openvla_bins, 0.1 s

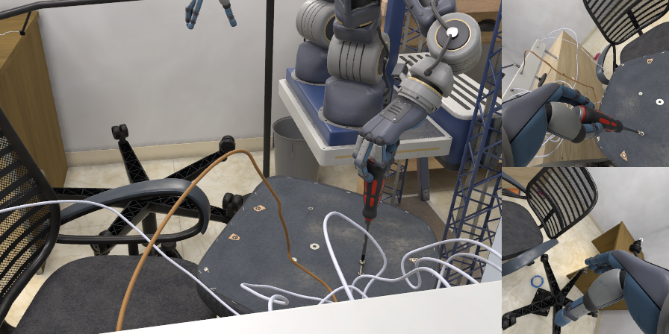R -91 -337 1220, 0 86 51, -98 9 -15, 81, tips 13 -10 103, 18 89 104, 3 90 105, -11 90 102. L 190 5 804, -3 88 48, 86 -22 46, 21, tips 12 -20 104, 19 -53 105, 5 -55 105, -8 -36 47. Camera 1289, 1 -86 -51

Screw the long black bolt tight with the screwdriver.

128 128 128 128 128 128 255 128 128 128 128 128 128 128 128 128 128 128 128 128 128 128 128 167 151 21 128 128 128 128 128 128 128 128 128 128 128 128
